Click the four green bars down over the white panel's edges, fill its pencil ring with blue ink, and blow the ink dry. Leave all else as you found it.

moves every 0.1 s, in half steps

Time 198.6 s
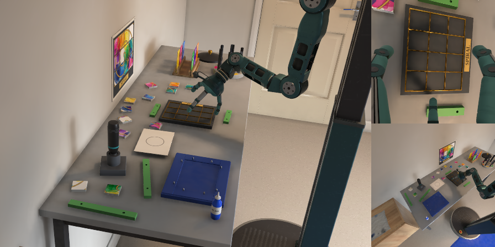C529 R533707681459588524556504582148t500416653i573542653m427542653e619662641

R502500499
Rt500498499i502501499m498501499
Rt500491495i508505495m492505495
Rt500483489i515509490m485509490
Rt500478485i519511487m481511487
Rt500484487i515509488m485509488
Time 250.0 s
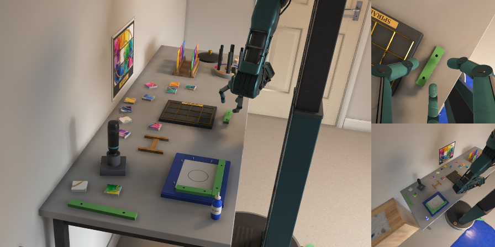C529 R569709690487593535596521481060t500461652i533519653m467519652e566650607

R501502502497500499500t500502500i497499500m502499500
R498512501486500494500t500505500i496498500m504498500
R496524502472500490500
R496534505461500486500t500502499i497498499
R494542505458500483500t500505499i492495498m507496498
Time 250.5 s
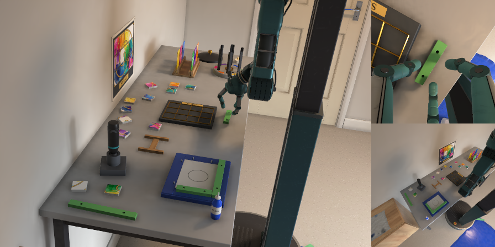C529 R568716690495599513597508478051t500466652i529517652m471517652e579654611

R494542505469500487500t500501500i498499500m501499500
R495538503480500492500t500504500i496498499m504497499
R497532499t500498501i504502501m497501501
R501524497497500499500
R501512497
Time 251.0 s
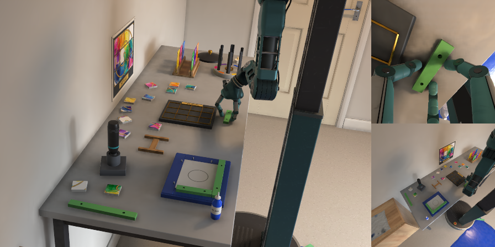C529 R568724690500600500597499477049t500467652i528516652m472516652e585658621

hold
hold
Rt500505500i496497500m504498500
Rt500511500i491495500m509495500
Rt500512500i490494500m510494500
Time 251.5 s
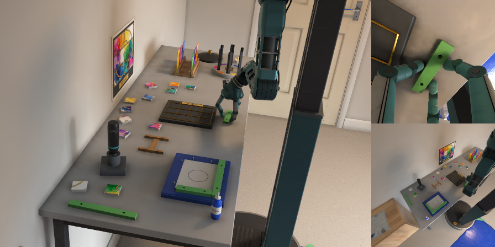C529 R568724690500600500597500477038t500474652i524514652m476514652e585658621

Rt500510500i490494500m510494500
Rt500502499i497498499m503499499
Rt500505497i494496496m506497496
R500496500t500506496
R497482499500498500500t500510497i492495497m508495497
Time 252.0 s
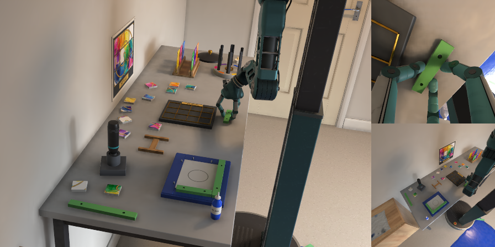C529 R568724690500600500597500477031t500475652i520512652m480512651e585658620

R486466498500492500500t500510497
R470452495500484500500m506496498
R451444487500474500500
R431440479500464500500
R417444469500456500500
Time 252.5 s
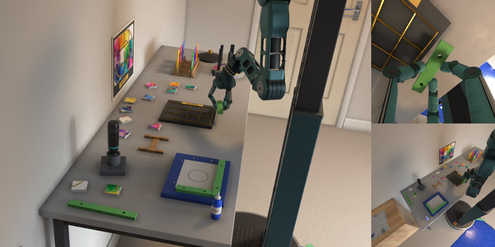C529 R555709686501600501600499501030t500475653i520511652m480511652e592659623

R412454455498452501500i494495497m506495498
R412464442499452503500i494495497m505495498
R415474431499452503500i494494497m505495498
R421484421498452501500i494494497m505495497
R429492410498454501500i494494497m505495497
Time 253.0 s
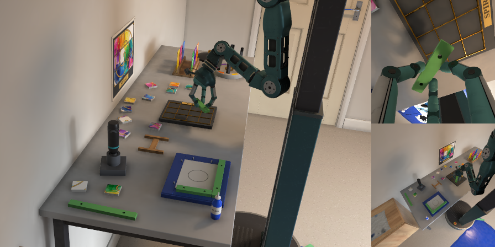C529 R532702668501600501590499544030t500475653i520511652m480511652e599661636

R439494403498456501500i494494497m505494497
R450494398496456502500i495494497m505494498
R461496394496458502500i495494497m505494498
R473498390498460501500i495494497m505494498
R485504387498462501500i495494497m505494497
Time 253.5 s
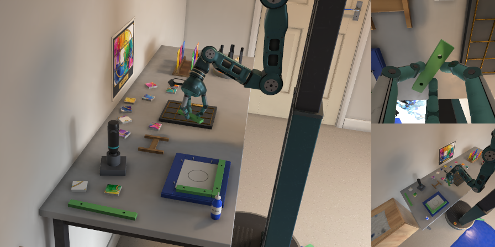C529 R522701640500600501565499576030t500475653i520511652m480511652e596662646

R494510388498462501500i495494497m504494497
R506516389498462501500i495494497m504494497
R515524389498464501500i495494498m504494498
R526530392496466500500i496494498m504494498
R533532398497468499500i496493498m504494498
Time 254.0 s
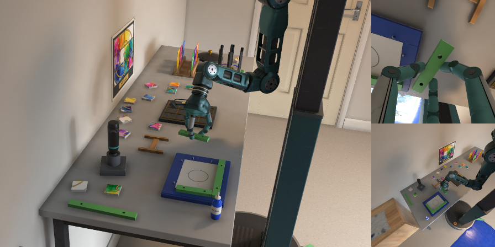C529 R525706610500600501536499593031t500475653i520511652m480511652e592662650

R538534408497470499500i495493498m504494498
R535538424497474499500i495493498m504494498
R526536446498482501500i496493497m504494498
R518530469498490501500i496493497m504494498
R509522486i496493497m503494498
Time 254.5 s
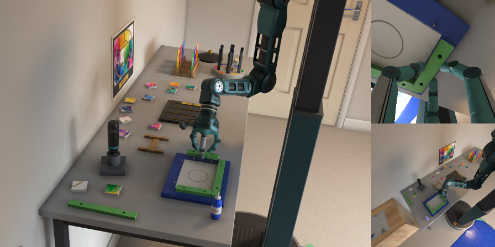C529 R533715594500600501519499598030t500475653i520511652m480511652e589662651

Ri496493497m503494498
Ri496493498m503494498
Ri496493498m503494498
Ri496493498m503494498
R500502500i496493497m503494498
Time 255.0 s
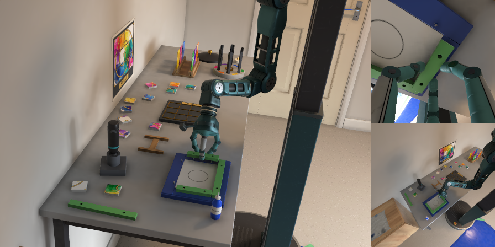C529 R533716594500600500519500598031t500475653i520511652m480511652e589662651

R502506499500498500500i496493497m503494498
R501510497i496493497m503494498
R499512498i496493498m503494498
R500512500i496493498m503494498
R500512500i496493498m503494498
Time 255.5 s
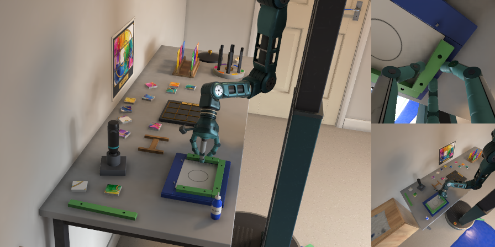C529 R533719594500600500519500598031t500475653i520511652m480511652e589662651

R500508500i496493497m503494498
Ri496493497m503494498
Ri496493497m503494498
R500502500t500509497i492496497m508496497
hold
Rt500507497i494496497m506496497
Rt500502499i499500499m501500499
Rt500496499i505503500m495503500
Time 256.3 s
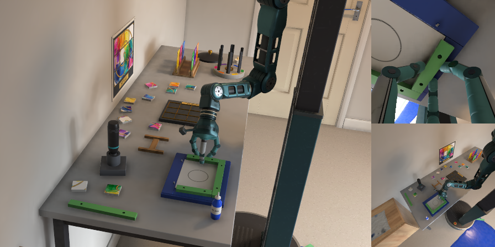C529 R533719593499600500519500598031t500475653i520511652m480511652e589662651

Rt500494500i507504501m492504501
Rt500494500i508504501m492505501
hold
Rt500499500i502501500m498501500
Rm499501500
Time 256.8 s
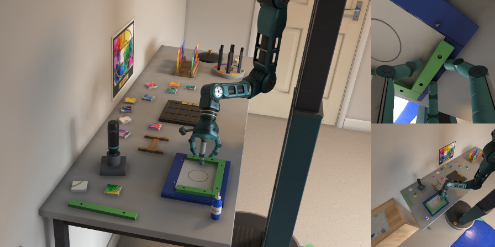C529 R533719593500600500519500598047t500468653i528516653m473516652e589662651

R500496500
R500488500500502500500
R500482500m501500500
R501476502
R498476496
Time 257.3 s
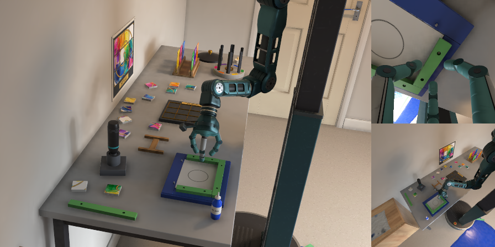C529 R533715593500600500520500598047t500468653i527516653m473516652e589662651

R496482488
R496490479
R494496476
R496504479
R498512487
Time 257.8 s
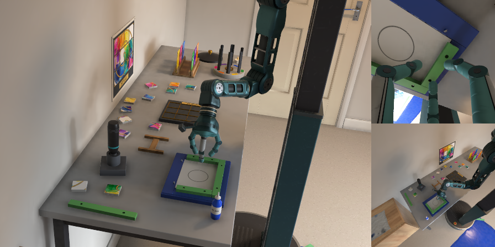C529 R532714588500600501519500598046t500468653i527516653m473516652e586663648

R497514495
R499514498
R500514500
R500516500
R501520502
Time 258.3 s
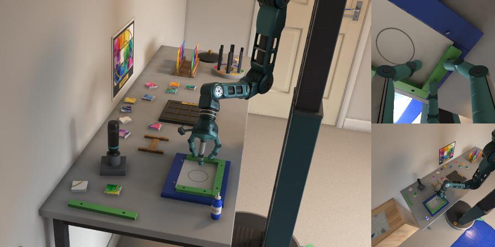C529 R531716588499600500520500598047t500468653i527516652m473516652e585662648

R501526502
R501530502
R500532500m500500502
R500532500i499500502
hold
Rm501500504
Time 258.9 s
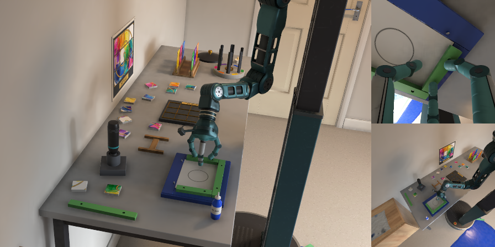C529 R531717588499600501520500598047t500468653i527516651m472516651e584662647

Ri499500503
hold
R501526502t500493500i506504503m494504504
R501512502i508504502m492504503
R497496504500496504500i509505502m491505503
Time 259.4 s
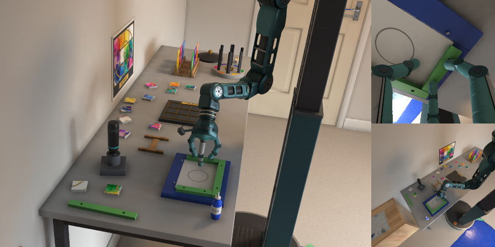C529 R531717588500600501520499598050t500464653i528516652m473516652e585663647

R495478507500490513500i510506502m490506503
R489466514499482525500i503502500m492505501
R481464521500474536500i499499499m500500499
R475470526504466543500i497498498m503498498
R469478527507460548500
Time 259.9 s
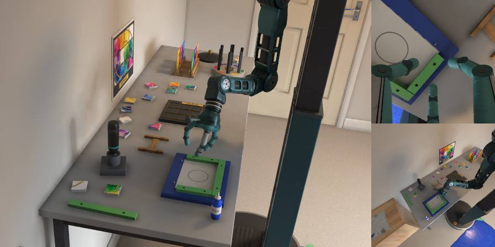C529 R525708593469595499496499600062t500462653i534519653m465520654e591662653

R465482529511456548500
R465482532514454545500
R464482534519452542500
R465482536524450537500
R466484535528450533500
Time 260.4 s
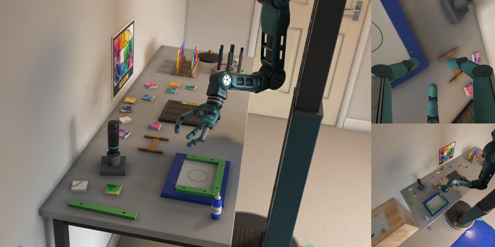C529 R516703601439579493460478589060t500462653i533519652m467519653e599661657

R466484535532450531500
R467484537535450529500
R471486535537450528500
R474486536537452528500
R479488538540454529500
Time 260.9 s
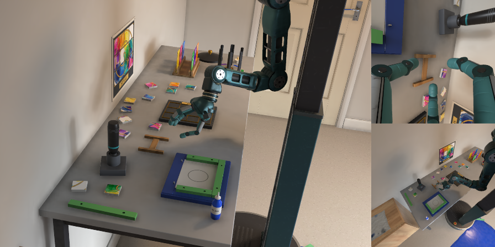C529 R507698612424562482437437545060t500462653i533519652m467519653e600661654

R481490537541456528500
R480490535542456526500
R480488535544454525500
R480488535546454524500
R482490534545456522500
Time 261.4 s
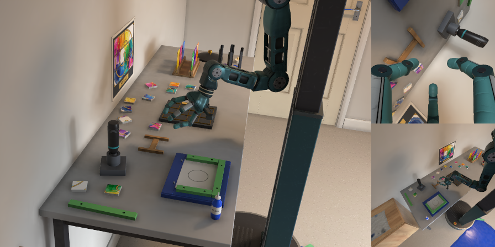C529 R501695622420553471448416488060t500462653i533519652m467519653e601661652

R481490532546456519500
R481488532546456519500
R481488532546456519500
R481490532549456517500
R482490531548458516500
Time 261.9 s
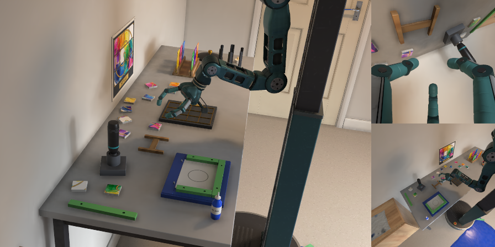C529 R496692630426555462479426436060t500462653i533519652m467519653e600661650

R481488532548458516500
R481488532550458515500
R482488534549458513500
R482488536549456513500
R483490538549456513500
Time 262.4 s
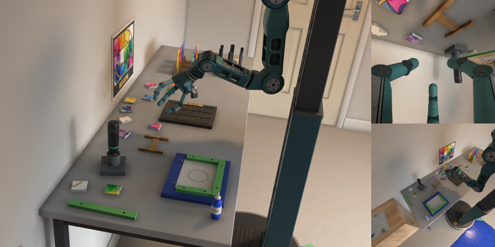C529 R491689640434564460520464409060t500462653i533519652m467519653e597662648

R486492539549456513500
R488492542548456511500
R489490544548456511500
R490490546549458508500
R491492547553460507500
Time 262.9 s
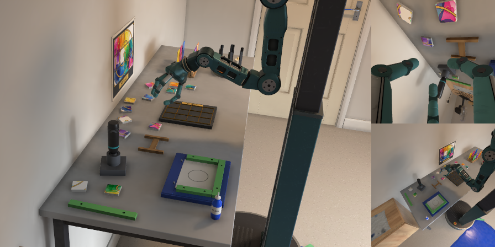C529 R488687651442574466555504417060t500462653i533519652m467519653e594662646

R492492547555464503500
R492492547557468498500
R493492544558472495500
R496494540557476493500
R498496535550482492500
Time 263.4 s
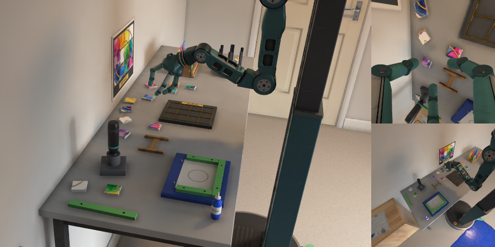C529 R486685665452588497578541452060t500462653i533519652m467519653e590662647

R498498528541488492500
R498498519527492495500
R499498507513496498500
hold
hold
hold
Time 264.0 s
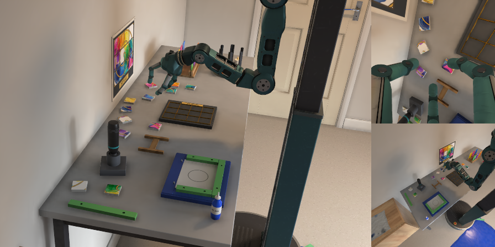C529 R486685668454588509581546464060t500462653i533519652m467519653e589662647

B497500503
B489500514
B478499528
B466499542
R509496495 B456498553
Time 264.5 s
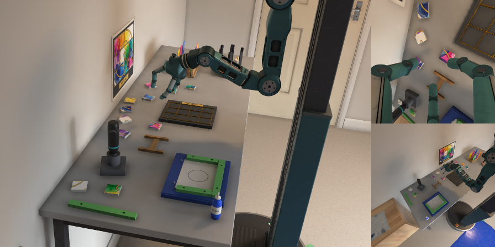C529 R492685658454589506584545470060t500462653i533519652m467519653e597662644

R509496495 B449497563
B444497569
B442496570
R503500501 B442496572
B446496567
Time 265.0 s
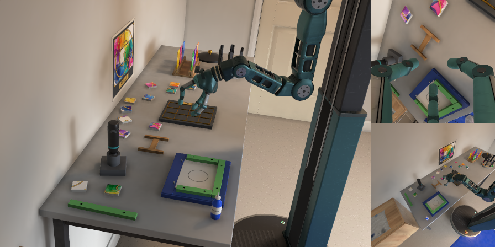C529 R522685624454589494589545493060t500462653i533519652m467519653e628662639

B451497559
B458498551
B467498541
R493504504 B479499526
B491499510
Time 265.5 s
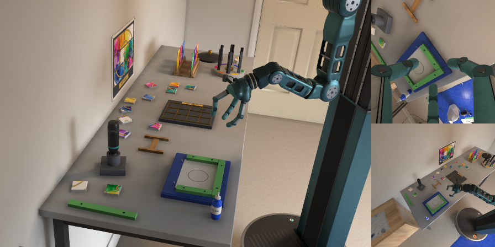C529 R548684607455588486588546508060t500462653i533519652m467519653e649662640

R496504500 B501499506
B510500515
B519500530
B527501543
B533501554
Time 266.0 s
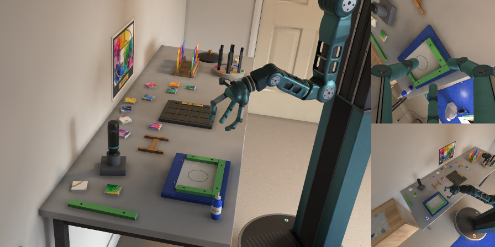C529 R545685597457588482588546515060t500462653i533519652m467519653e643662637

R498504496 B538502563
B543503570
B547503574
R504500494 B549504576
B550504579
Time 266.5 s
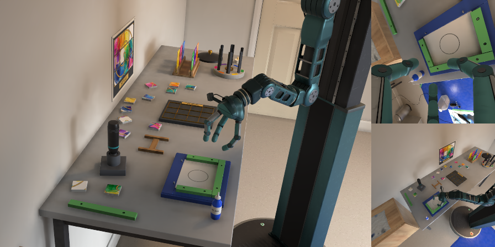C529 R539685565462588473582546534060t500462653i533519652m467519653e623662622

B549504576
B548504573
B544503567
B540503559
B533502551
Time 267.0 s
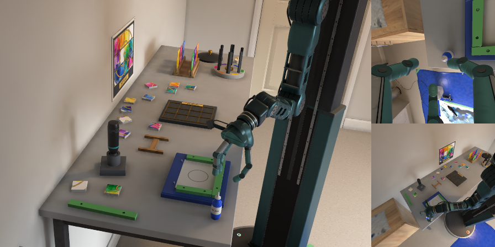C529 R543685517472589463568545557060t500462653i533519652m467519653e606662602

B526502541
R496498509 B519501529
B511501517
R497500504 B505501505
R504498503 B504501491
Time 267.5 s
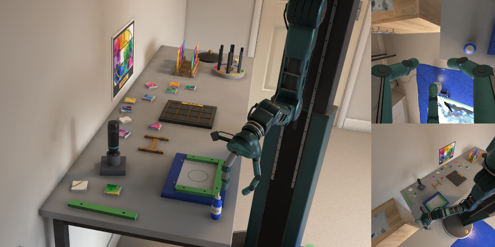C529 R546685504476589460563545563060t500462653i533519652m467519653e602662593

B509501476
R500500500 B515500461
B520500447
R491504496 B524499437
R495502498 B527499430
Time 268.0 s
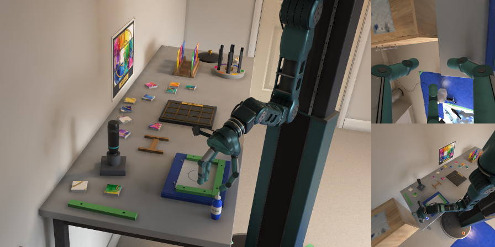C529 R527685509470588464571546553060t500462653i533519652m467519653e595662588

R499500503500502500500 B529499425
B529499423
B528498425
B526499430
B523499440
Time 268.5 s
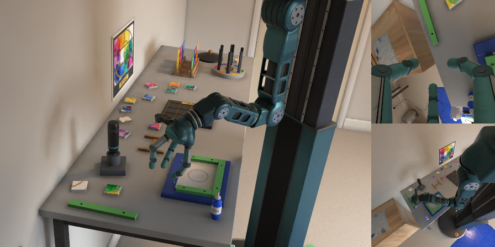C529 R494685523461588474583546532060t500462653i533519652m467519653e581662582

B518499450
R503498501 B513499463
R504496500 B507500480
hold
R504498498
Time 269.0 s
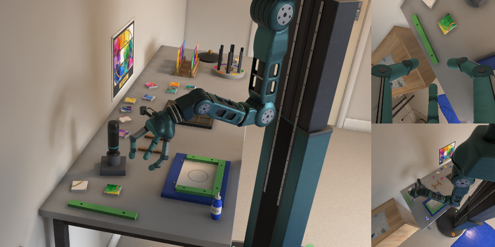C529 R481685532459589479586546522060t500462653i533519652m467519653e575662581

R504500498500498500500
hold
R498500501500500500500
hold
R500500500
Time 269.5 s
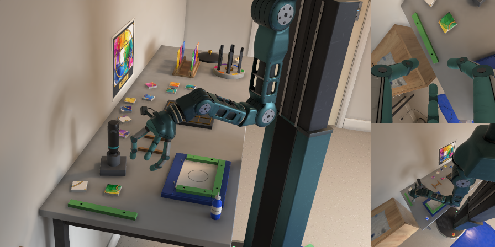C529 R482685532459588478586546523060t500462653i533519652m467519653e575662581

hold
hold
hold
R478516489504500491500
R456534475511500481500
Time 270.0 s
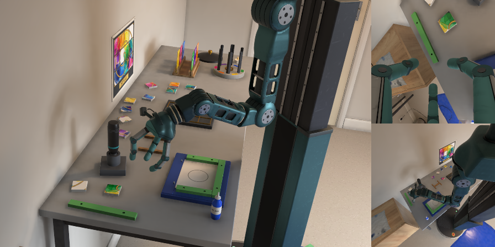C529 R481686531461590479587543524060t500462653i533519652m467519653e572663579

R436554463515500472500
R429570458517500467500
R430578460518500469500
R436580463517498471500
R448578468514498475500
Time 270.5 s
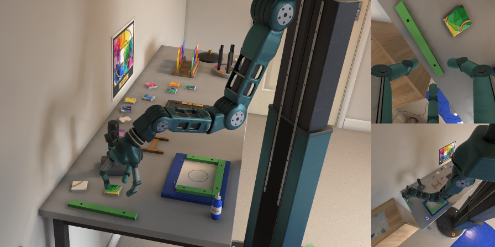C529 R463706521488599494595513529060t500462653i533519652m467519653e544656563

R456574475510500479500
R470568481507500487500
R483556489504500494500
R495544496
R500530500
